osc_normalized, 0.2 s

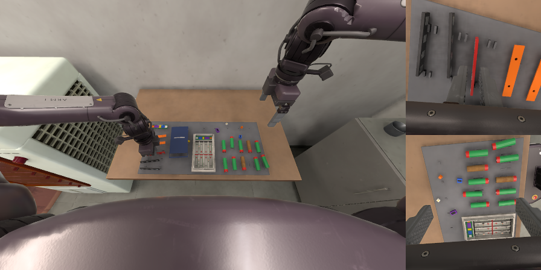R 444 -223 268, 0 0 -100, -100 0 0, 110. L 391 226 40, -1 0 -100, 99 16 -1, 16. Base. Head 0 58. Camera 124 0 619, 53 0 -85, 0 -100 0

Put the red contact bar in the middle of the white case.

[0.000, 0.000, 0.000, 0.000, 0.000, 0.000, -1.00, 0.004, 0.000, -0.053, -0.013, -0.010, 0.001, 0.72, 0.000, 0.000, 0.000, 0.000, 0.000]
